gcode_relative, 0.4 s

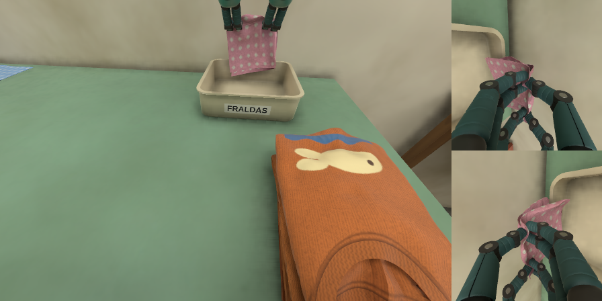R 738 -40 177, 75 6 -66, -66 2 -75, 0, tips 0 -8 145, 12 6 146, -12 4 147. L 737 51 176, 74 -7 -66, 67 2 75, 0, tips 0 5 144, 12 -6 145, -12 -5 147. Base. Head 7 46. Camera 188 10 242, 69 8 -72, 12 -99 0

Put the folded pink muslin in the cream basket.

T1 G91 G1 X-7.2 Y-0.4 Z-24.7 A-0.2 B1.9 C0.0 S0.0
T2 G91 G1 X-8.5 Y0.4 Z-24.4 A-0.2 B1.5 C0.0 S0.3
